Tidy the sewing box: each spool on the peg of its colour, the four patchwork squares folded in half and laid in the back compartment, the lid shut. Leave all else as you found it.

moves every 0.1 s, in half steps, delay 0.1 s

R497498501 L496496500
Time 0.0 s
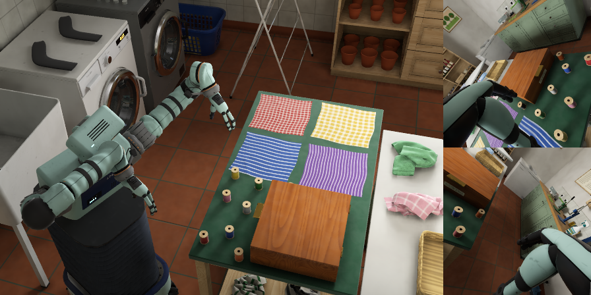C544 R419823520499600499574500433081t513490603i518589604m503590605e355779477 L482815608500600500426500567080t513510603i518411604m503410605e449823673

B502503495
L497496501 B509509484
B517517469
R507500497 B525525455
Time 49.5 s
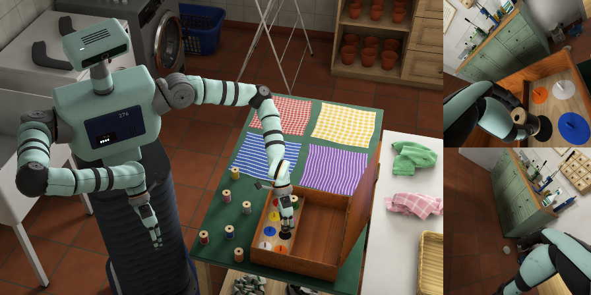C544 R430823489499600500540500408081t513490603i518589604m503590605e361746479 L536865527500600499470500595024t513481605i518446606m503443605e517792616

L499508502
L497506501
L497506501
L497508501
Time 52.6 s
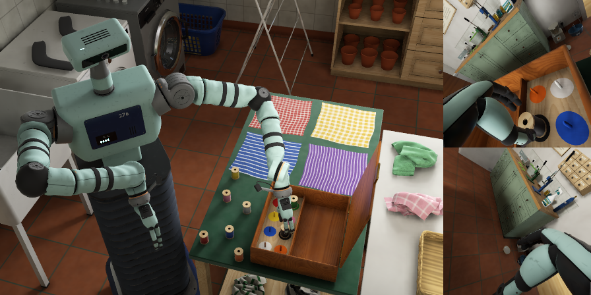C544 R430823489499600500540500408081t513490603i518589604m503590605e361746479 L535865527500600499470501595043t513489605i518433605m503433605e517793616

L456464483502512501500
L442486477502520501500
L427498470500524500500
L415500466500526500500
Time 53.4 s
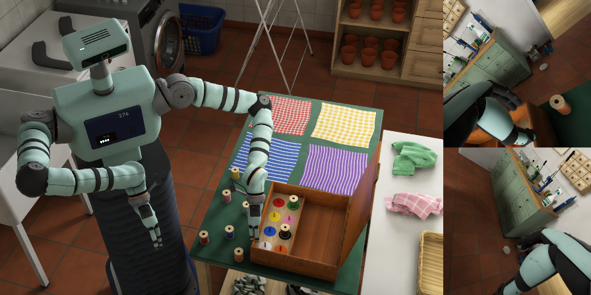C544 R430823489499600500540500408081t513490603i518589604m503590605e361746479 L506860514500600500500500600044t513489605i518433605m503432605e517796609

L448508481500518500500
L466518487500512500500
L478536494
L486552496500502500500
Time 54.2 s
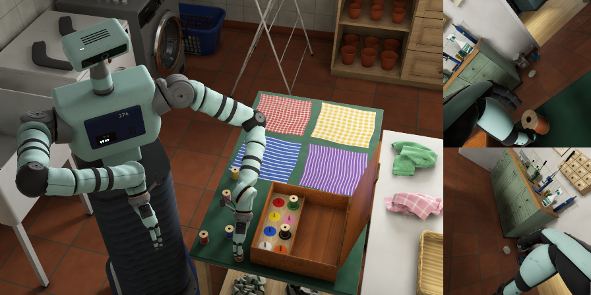C544 R430823489499600500540500408081t513490603i518589604m503590605e361746479 L495876510500600501513499599044t513489605i518433605m503432605e512808601

L497522501
L499514502
L497506501
hold
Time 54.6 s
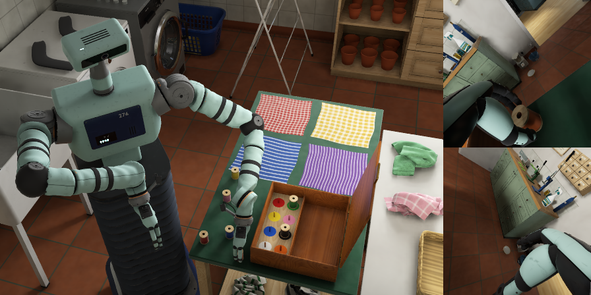C544 R430823489499600500540500408081t513490603i518589604m503590605e361746479 L495881510500600501513499599044t513489605i518433605m503432605e510811600

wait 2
Lt500495500i500505500m500505500
hold
Lt500495500i500505500m500505500
Lt500495500i500505500m500505500
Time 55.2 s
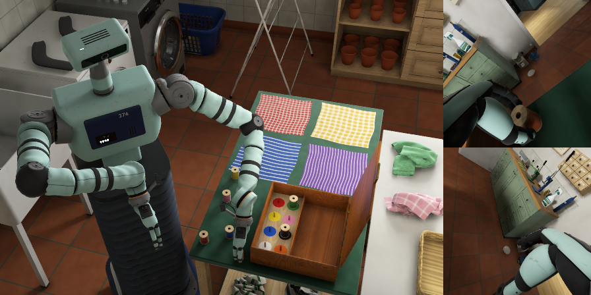C544 R430823489499600500540500408081t513490603i518589604m503590605e361746479 L495881510500600501513500599037t513486605i518436605m503436605e510811600

Lt500495500i500504500m500505500
Lt500495500i500505500m500505500
Lt500495500i500504500m500505500
Lt500500499i500499500m500505500
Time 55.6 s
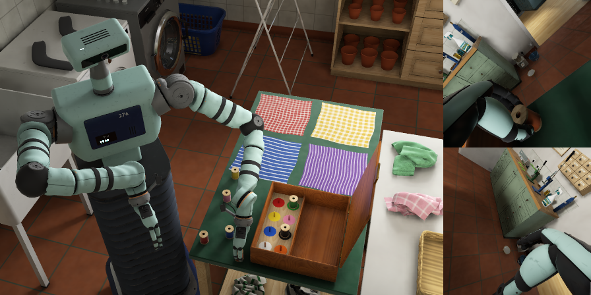C544 R430823489499600500540500408081t513490603i518589604m503590605e361746479 L495881510500600501513500599028t513481605i518441605m503441605e510811600

Li500499500m500505500
Lt500494498i500503499m500501499
Lt500488498i500506499
Lt500491499i500505499
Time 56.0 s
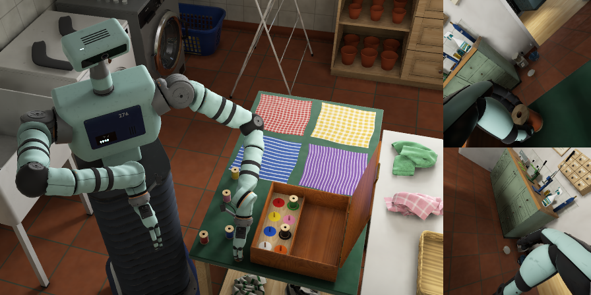C544 R430823489499600500540500408081t513490603i518589604m503590605e361746479 L495881510500600501513500599026t513482604i518441605m503445606e510811600

Lt500492499i500505499m501502499
Lt501492499i499506499
hold
Lm500503499
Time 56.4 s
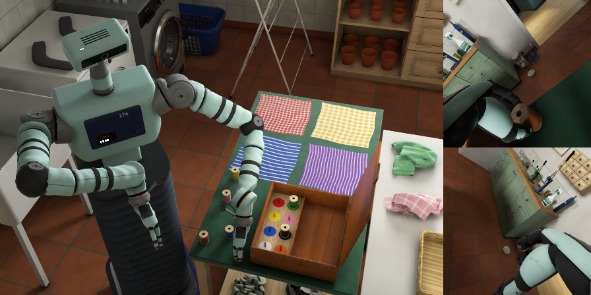C544 R430823489499600500540500408081t513490603i518589604m503590605e361746479 L495881510500600500513500599025t512479604i518441605m504443605e510811600

Lt501491498i500507499
L499484502
L499464502
L497448501t502490498i499507498
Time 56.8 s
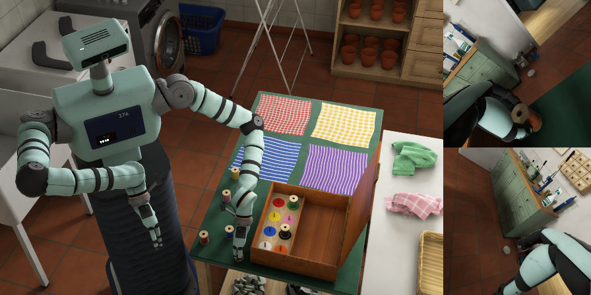C544 R430823489499600500540500408081t513490603i518589604m503590605e361746479 L495880510500600501513500599024t513479605i518441606m503443605e510811600

L497440501
L497434501i499508498
L499426502t501489497m500503499
L504428500
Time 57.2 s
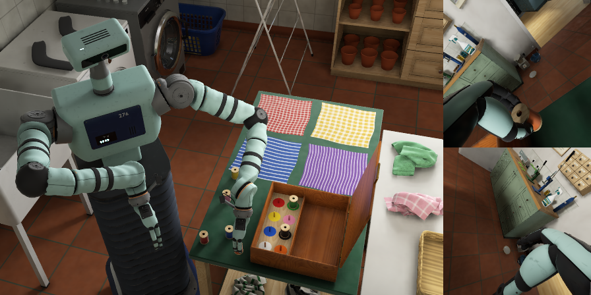C544 R430823489499600500540500408081t513490603i518589604m503590605e361746479 L495868510500600500512500599024t513479605i518441605m503444605e514804602

L509440501500498500500
L515458502500490500500
L522478502500480500500
L528492503500472500500
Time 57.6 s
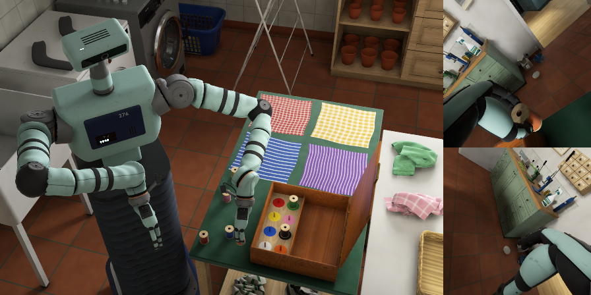C544 R430823489499600500540500408081t513490603i518589604m503590605e361746479 L498855510500600500509500600024t513479604i518441605m503444605e517797603

L533494503500470500500
L539496505500470500500
L545496503498470499500
L547496503499472497500
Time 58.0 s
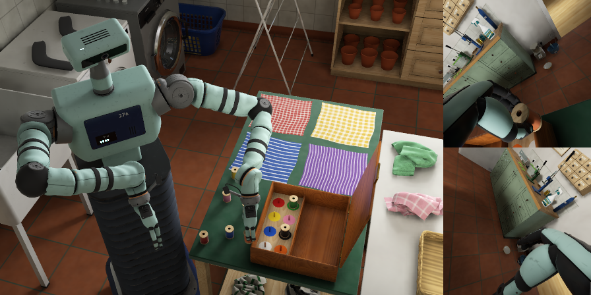C544 R430823489499600500540500408081t513490603i518589604m503590605e361746479 L505854510499600500487499599024t513479604i518441605m503444605e517797605

L549496504501472498500
L549496504500472500500
L546496504498472499500
L542496504499472497500
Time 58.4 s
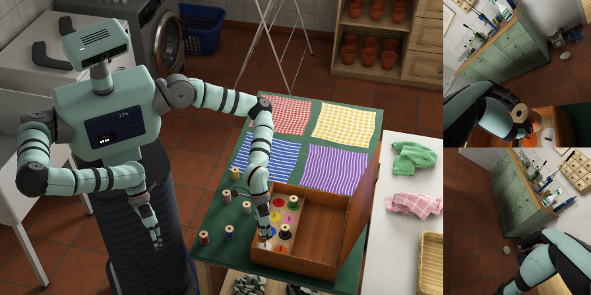C544 R430823489499600500540500408081t513490603i518589604m503590605e361746479 L517854511499600500465500594024t513479604i518441605m503444605e517797605

L540496503501474498500
L536498503500476500500
L527502502498482499500
L522518502499490497500
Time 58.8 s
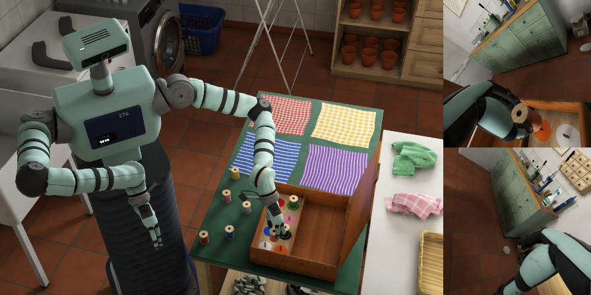C544 R430823489499600500540500408081t513490603i518589604m503590605e361746479 L527854511499600500447500585024t513479604i518441605m503444605e517798605

L520538502501496498500
L514540504
L503524502
L497508501
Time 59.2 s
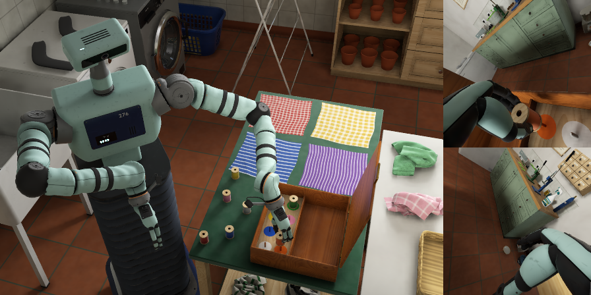C544 R430823489499600500540500408081t513490603i518589604m503590605e361746479 L531862511500600500443500582024t513479604i518441605m503444605e515801603

L497500501
hold
hold
L497498501
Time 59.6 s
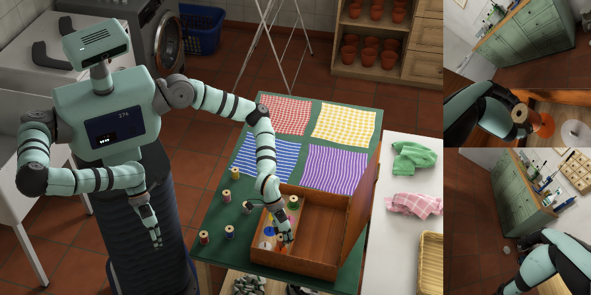C544 R430823489499600500540500408081t513490603i518589604m503590605e361746479 L532863511500600500443500582024t513479604i518441605m503444605e515802603

L497504501
L497508501
L497506501
L497506501
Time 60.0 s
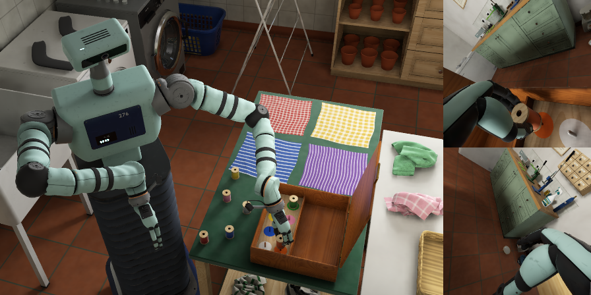C544 R430823489499600500540500408081t513490603i518589604m503590605e361746479 L532865511500600500443500582024t513479604i518441605m503444605e514803603

L497508501
L497508501
L497506501
L496506502
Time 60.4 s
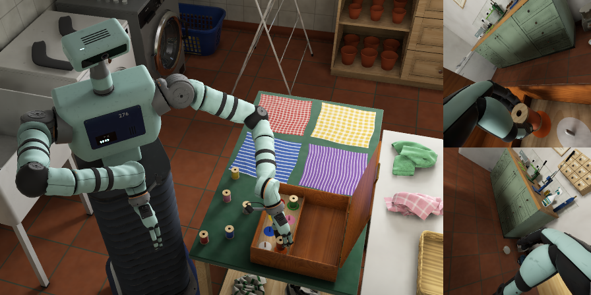C544 R430823489499600500540500408081t513490603i518589604m503590605e361746479 L532868511500600500443500582024t513479604i518441605m503444605e514804602

L496508502
L499508502
L499506502
L497506501
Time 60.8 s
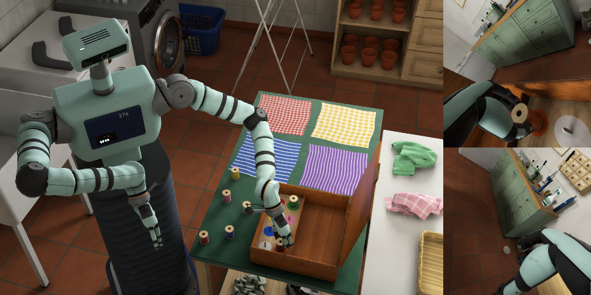C544 R430823489499600500540500408081t513490603i518589604m503590605e361746479 L532870511500600500443500582024t513479604i518441605m503444605e513806602

L497508501
L496504502
hold
hold
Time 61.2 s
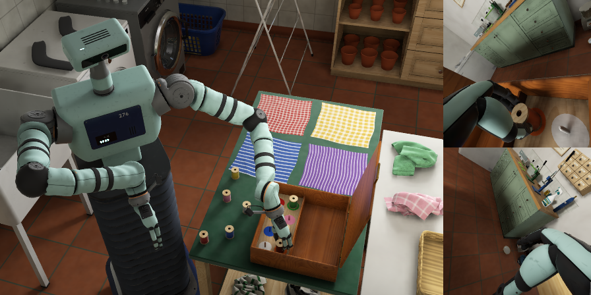C544 R430823489499600500540500408081t513490603i518589604m503590605e361746479 L531872511500600500443500582024t513479604i518441605m503444605e512807602

Lt500491498i500508498
Lt500496499i500504499m500501500
Lt500501500i500499500m500499500
hold
Lt500501500i500498500m500498500
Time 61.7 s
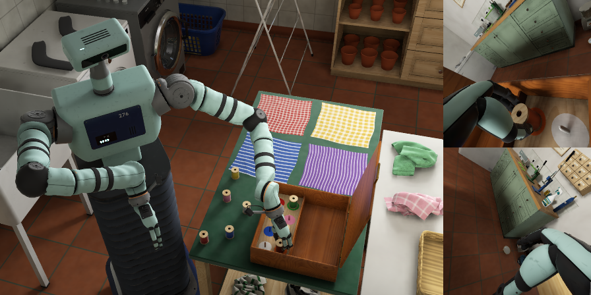C544 R430823489499600500540500408081t513490603i518589604m503590605e361746479 L531872511500600500443500582025t513480604i518441605m503443605e512807602

Lt500502500i500498500m500497500
Lt500504500i500496500m500496500
Lt500506500i500494500m500493500
Li500496500m500494500
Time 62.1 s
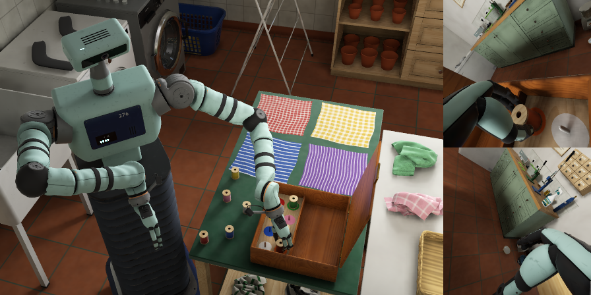C544 R430823489499600500540500408081t513490603i518589604m503590605e361746479 L531872511500600500443500582031t513482604i518438605m503440605e512807602

hold
hold
hold
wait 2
L497474501t500502500i500499500m500498500
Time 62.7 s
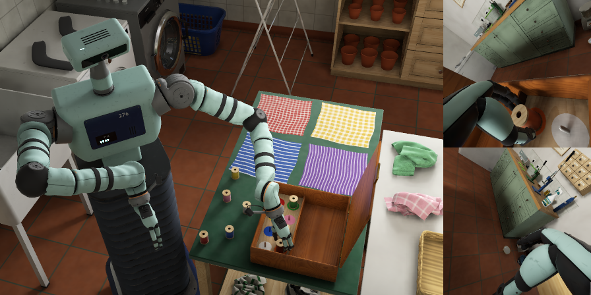C544 R430823489499600500540500408081t513490603i518589604m503590605e361746479 L531872511500600500443500582040t513487604i518434605m503434605e512807602

L496450502
L492440509
L486442520i500499500
L480464534500508500500
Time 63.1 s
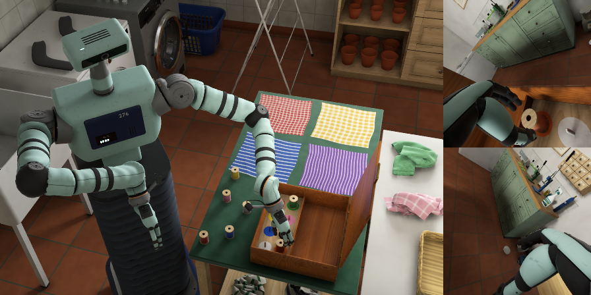C544 R430823489499600500540500408081t513490603i518589604m503590605e361746479 L531864512500600500443500582043t513489604i518433605m503433605e515803604

L473486545500518500500
L466496557500524500500
L460498567500524500500
L457498577501524503500
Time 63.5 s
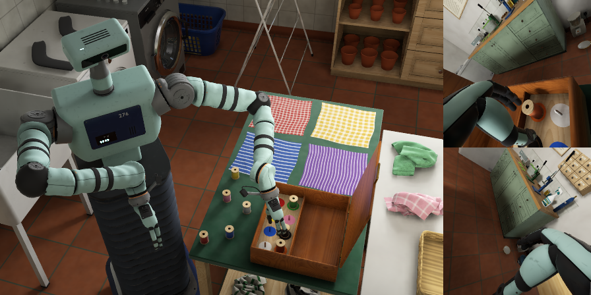C544 R430823489499600500540500408081t513490603i518589604m503590605e361746479 L526859522501600500453501588043t513489604i518433605m503432605e516795614

L453498584501526503500
L451498587500526500500
L451500587502524501500
L453502579502524501500
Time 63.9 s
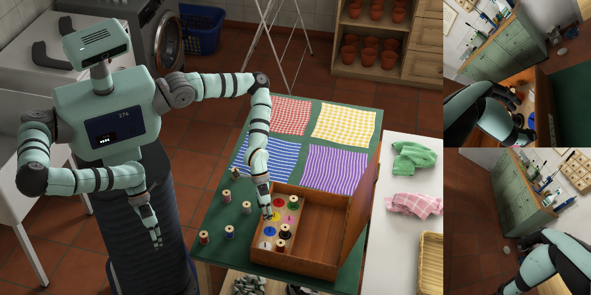C544 R430823489499600500540500408081t513490603i518589604m503590605e361746479 L516859540501600499470501596043t513489604i518433605m503432605e515783629

L457502572502526501500
L465500563501524503500
L472502551499522502500
L478508538500518500500
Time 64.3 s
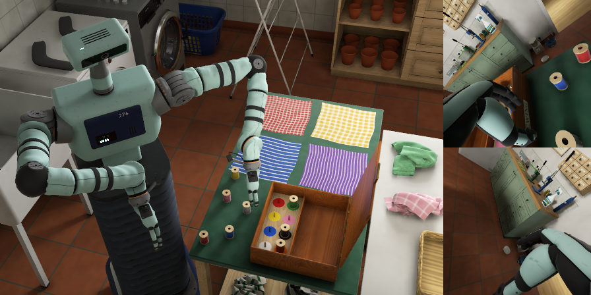C544 R430823489499600500540500408081t513490603i518589604m503590605e361746479 L507860556500600500488500599043t513489604i518433605m503432605e513771637

L484518528502512501500
L490536517
L493552512
L495554509
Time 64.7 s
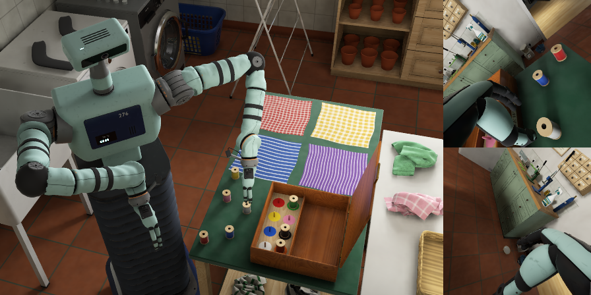C544 R430823489499600500540500408081t513490603i518589604m503590605e361746479 L504865562500600500498500600043t513489604i518433605m503432605e512772639

L496548502
L496540500
L497532501
L497522501
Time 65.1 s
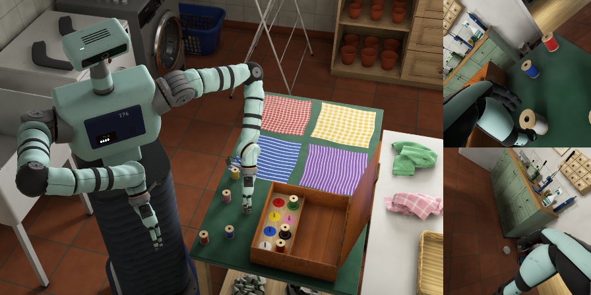C544 R430823489499600500540500408081t513490603i518589604m503590605e361746479 L503877562499600500498500600043t513489604i518433605m503432605e510784639

L497514501
hold
hold
hold
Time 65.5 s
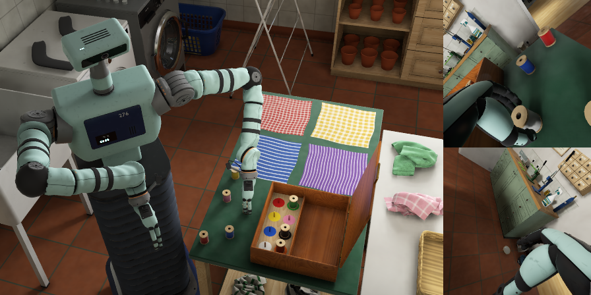C544 R430823489499600500540500408081t513490603i518589604m503590605e361746479 L503881562499600500498500600043t513489604i518433605m503432605e510787639

hold
Lt500497500i500503500m500503500
Lt500495500i500505500m500505500
Lt500495500i500505500
Lt500495500i500505500m500505500
Lt500496500i500505500m500505500
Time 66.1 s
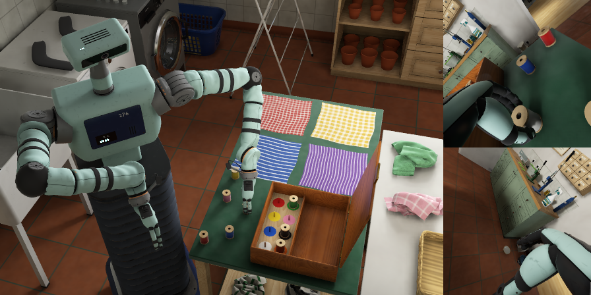C544 R430823489499600500540500408081t513490603i518589604m503590605e361746479 L503881562499600500498500600036t513485604i518437605m503436605e510787639

Lt500496500i500505500m500505500
Lt500496500i500505500m500505500
Lt500501500i500501500m500505500
Lm500505500
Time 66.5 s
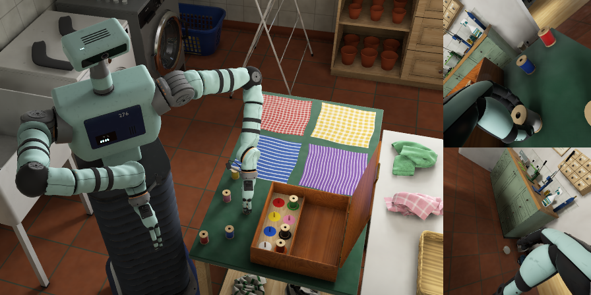C544 R430823489499600500540500408081t513490603i518589604m503590605e361746479 L503881562499600500498500600028t513482605i518441606m503442605e510787639

Lt500495499i500503499m500500499
Lt501489498i499506498m500500499
Lt500491499i500505499m500498500
Lt501492499m501500500
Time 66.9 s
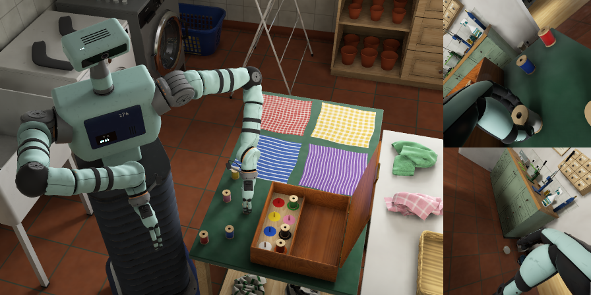C544 R430823489499600500540500408081t513490603i518589604m503590605e361746479 L503881562499600500498500600026t513482604i518442605m503444605e510787639

Li500506499m500501500
hold
hold
L497476501
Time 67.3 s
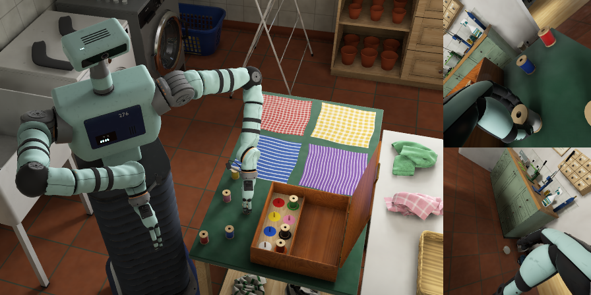C544 R430823489499600500540500408081t513490603i518589604m503590605e361746479 L503881562499600500498500600026t512481605i518442605m503443605e510787639

L497454501
L496444502
L497440501t501492498i499507498
L498432499t501491498i499508498m501502499
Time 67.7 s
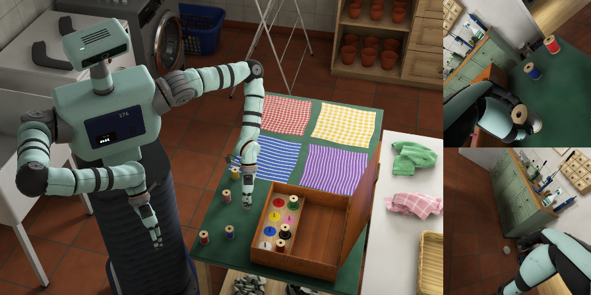C544 R430823489499600500540500408081t513490603i518589604m503590605e361746479 L503871562500600500498500600025t512481605i518442605m503443605e511780640

L499426497t502489498i499509498
L500432493
L502446485
L505468473
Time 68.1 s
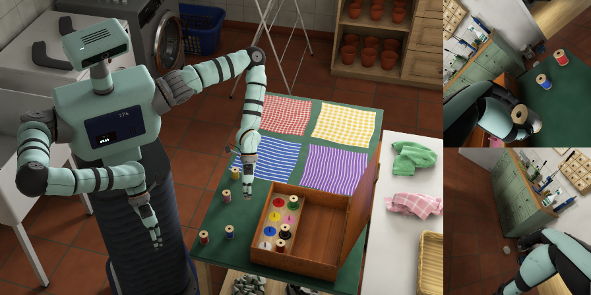C544 R430823489499600500540500408081t513490603i518589604m503590605e361746479 L504857561500600500498500600025t513480604i518442605m504444605e512765638

L509486461t501491498i500508498
L518494446t501493499i500507499m500501500
L523496430499500497500
L525494419t501491498i499508498
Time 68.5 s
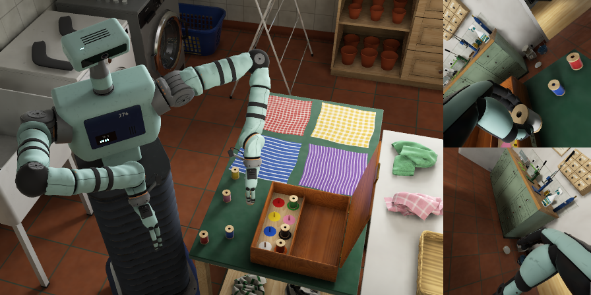C544 R430823489499600500540500408081t513490603i518589604m503590605e361746479 L507855550500600500498500600025t513481605i518442606m504443605e516763631

L525492415t501490498
L522492416t501489497m500502499
L521494417i500508498
L521494426
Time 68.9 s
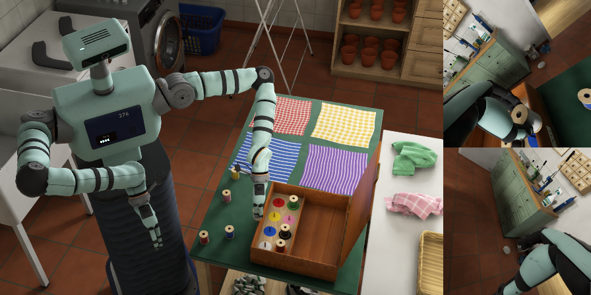C544 R430823489499600500540500408081t513490603i518589604m503590605e361746479 L513855532500600500498500600025t513480604i518442606m504444605e519775621

L518496439498502499500t502490498
L514500453
L509508466
L505526475
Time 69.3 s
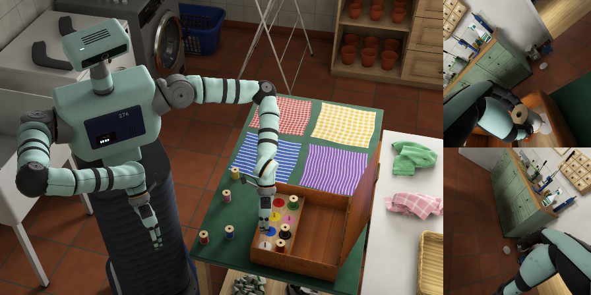C544 R430823489499600500540500408081t513490603i518589604m503590605e361746479 L517855519500600500499500600025t513481604i518442606m504444605e521783611

L503540483t501491498m500501500
L501532491t502490498
L499516497
L497504501t501491498
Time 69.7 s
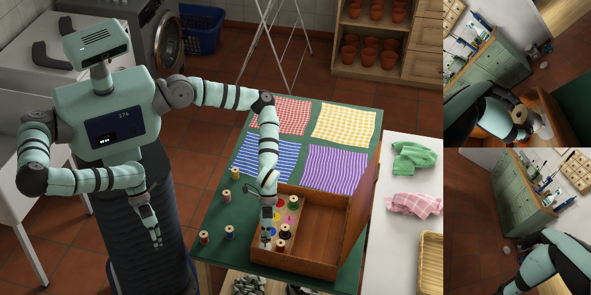C544 R430823489499600500540500408081t513490603i518589604m503590605e361746479 L518863515500600500499500600025t513481604i518442606m504444605e519790606

Lt501493499i499506499m500501500
hold
hold
L499500502
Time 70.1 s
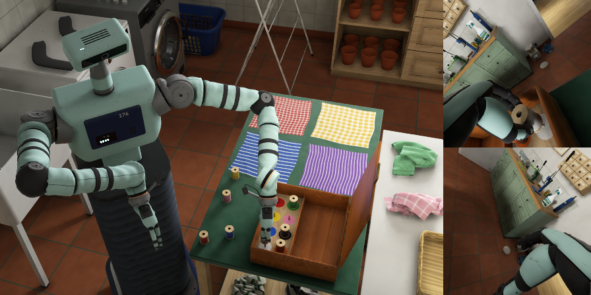C544 R430823489499600500540500408081t513490603i518589604m503590605e361746479 L518863515500600500499500600025t513481604i518442606m504443605e519791606

L497504501
L498506499
L497508501
L497508501
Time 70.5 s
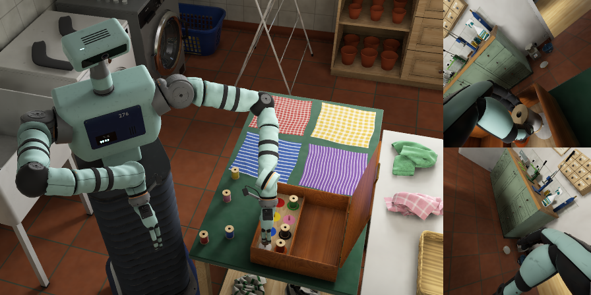C544 R430823489499600500540500408081t513490603i518589604m503590605e361746479 L518865515500600500499500600025t513481604i518442606m504443605e519792606

L497506501
L497506501
L496508502
L496508502
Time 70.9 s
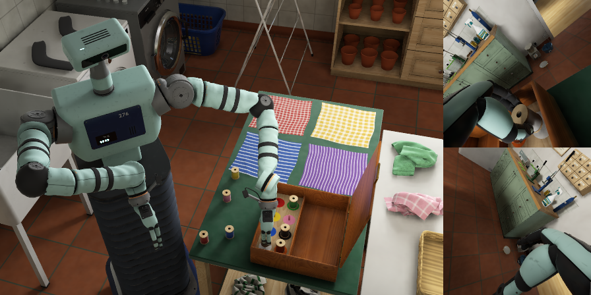C544 R430823489499600500540500408081t513490603i518589604m503590605e361746479 L518868515500600500499500600025t513481604i518442606m504443605e518793605

L497508501
L497508501
L497508501
L498506503
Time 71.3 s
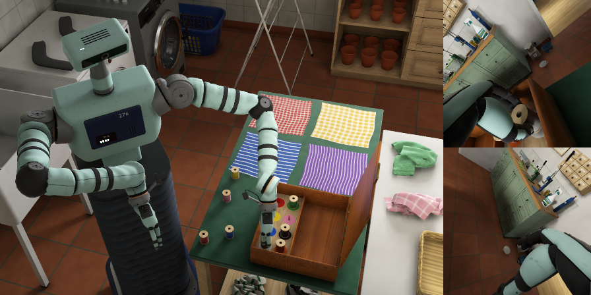C544 R430823489499600500540500408081t513490603i518589604m503590605e361746479 L518870515500600500499500600025t513481604i518442606m504443605e518795605

L498506503
L497504501
hold
hold
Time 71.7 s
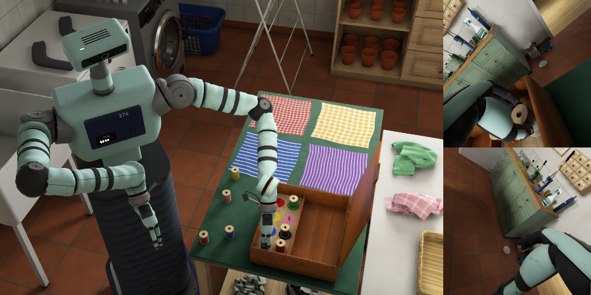C544 R430823489499600500540500408081t513490603i518589604m503590605e361746479 L518872515500600500499500600025t513481604i518442606m504443605e517796604

Lt501494499
Lt500497500i500502500m500501500
Lt500501500i500499500m500499500
Lt500501500
Lt500502500i500498500m500498500
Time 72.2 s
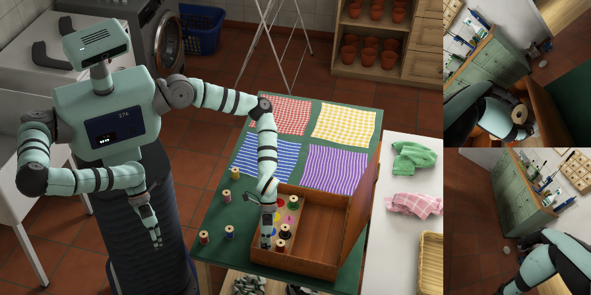C544 R430823489499600500540500408081t513490603i518589604m503590605e361746479 L518872515500600500499500600027t513482605i518441606m504443605e517796604

Lt500502500i500498500m500497500
Lt500504500i500495500m500494500
hold
Lt500502500m500496500
